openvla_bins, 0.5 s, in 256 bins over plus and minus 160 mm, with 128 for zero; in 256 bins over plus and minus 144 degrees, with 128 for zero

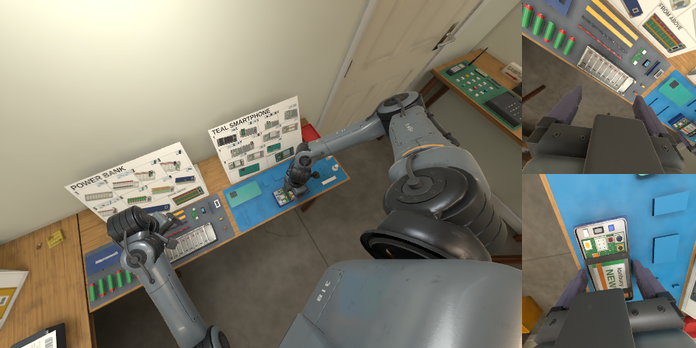R 145 80 911, 0 41 91, -45 -82 36, 84. L -317 204 654, 0 41 91, 62 -72 32, 94. Base. Head -52 66. Camera 902, 0 -41 -91

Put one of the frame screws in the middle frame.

148 87 131 128 137 148 127 128 128 128 128 128 128 255 128 128 128 128 128
